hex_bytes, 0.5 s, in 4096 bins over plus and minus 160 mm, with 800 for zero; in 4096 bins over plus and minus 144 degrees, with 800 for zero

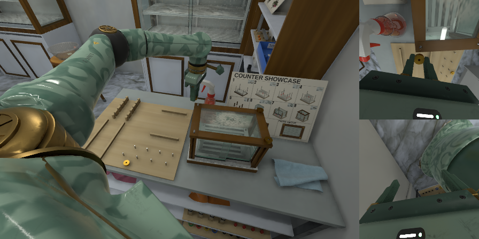R 158 875 -284, 1 100 1, -91 1 42, 110. L 63 419 562, -1 100 0, -44 0 -90, 24. Base. Camera 1516, 0 71 71, 100 0 0

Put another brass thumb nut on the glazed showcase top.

80080080080080080000188A7FC84D7FF8007F7D99800800800
